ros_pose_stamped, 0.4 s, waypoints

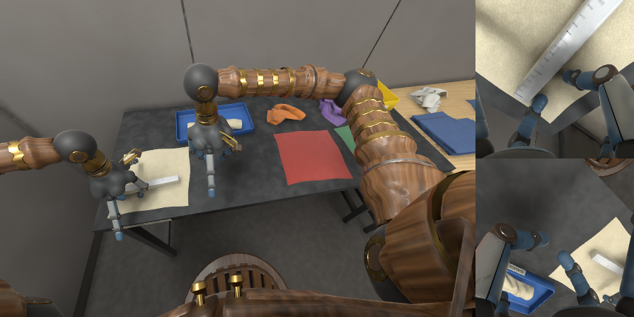R 493 5 131, 0 0 -100, 12 99 0, 24, tips 0 -25 175, 142 0 161, 0 19 174, -142 0 161. L 454 325 23, 0 0 -100, -1 -100 0, 40, tips 0 30 179, 146 0 157, 0 -30 179, -146 0 157. Base. Head -10 54. Camera 108 -11 649, 58 -10 -81, -17 -99 0
right_pose: {position: {x: 0.4928, y: 0.0051, z: 0.1313}, orientation: {x: -0.062, y: -0.998, z: -0.002, w: 0.000}}
right_gripper: {position: 0.0244}
right_thumb: {thumb_x: 0.0000, thumb_y: -0.0250, thumb_z: 0.1752}
right_index: {index_x: 0.1425, index_y: 0.0004, index_z: 0.1608}
right_middle: {middle_x: -0.0001, middle_y: 0.0190, middle_z: 0.1737}
right_ring: {ring_x: -0.1417, ring_y: 0.0001, ring_z: 0.1611}
left_pose: {position: {x: 0.4535, y: 0.3251, z: 0.0230}, orientation: {x: 1.000, y: -0.006, z: -0.001, w: 0.000}}
left_gripper: {position: 0.0398}
left_thumb: {thumb_x: 0.0000, thumb_y: 0.0296, thumb_z: 0.1790}
left_index: {index_x: 0.1462, index_y: -0.0001, index_z: 0.1574}
left_middle: {middle_x: 0.0002, middle_y: -0.0298, middle_z: 0.1787}
left_ring: {ring_x: -0.1465, ring_y: 0.0001, ring_z: 0.1572}
base: {forward: 0.0000, left: 0.0000, turn_left: 0.000}
head: {pan: -0.172, tilt: 0.942}

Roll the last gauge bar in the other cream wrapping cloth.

right_pose: {position: {x: 0.4924, y: 0.0057, z: 0.1310}, orientation: {x: -0.061, y: -0.998, z: -0.002, w: 0.000}}
right_gripper: {position: 0.0402}
right_thumb: {thumb_x: 0.0000, thumb_y: -0.0309, thumb_z: 0.1790}
right_index: {index_x: 0.1456, index_y: 0.0003, index_z: 0.1579}
right_middle: {middle_x: -0.0001, middle_y: 0.0292, middle_z: 0.1788}
right_ring: {ring_x: -0.1458, ring_y: 0.0003, ring_z: 0.1575}
left_pose: {position: {x: 0.4531, y: 0.3253, z: 0.0235}, orientation: {x: 1.000, y: -0.006, z: -0.001, w: 0.000}}
left_gripper: {position: 0.0397}
left_index: {index_x: 0.1463, index_y: -0.0001, index_z: 0.1576}
left_middle: {middle_x: 0.0002, middle_y: -0.0300, middle_z: 0.1787}
left_ring: {ring_x: -0.1465, ring_y: 0.0001, ring_z: 0.1574}
base: {forward: 0.0000, left: 0.0001, turn_left: 0.000}
